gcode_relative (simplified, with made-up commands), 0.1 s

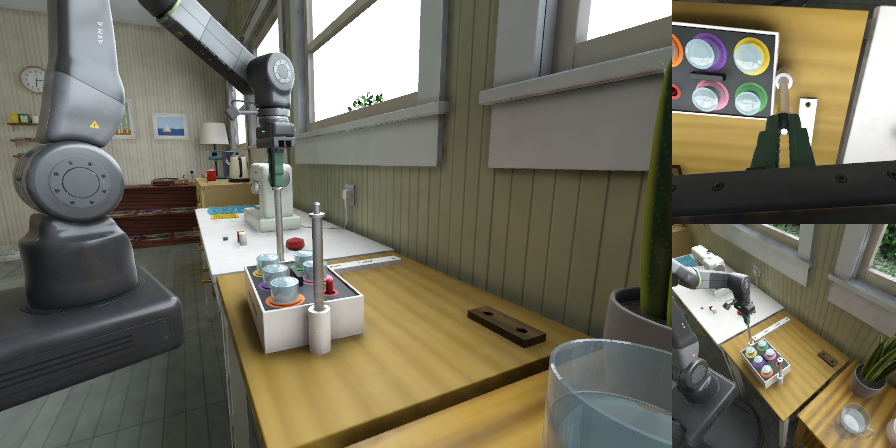R 422 -13 251, 0 0 -100, 18 98 0, 8. Base. Camera 13 -668 298, 65 73 -19, 74 -67 -1

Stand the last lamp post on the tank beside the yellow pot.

G91 G1 X-0.2 Y0.1 Z-4.9 A0.0 B0.0 C0.0 S0.4
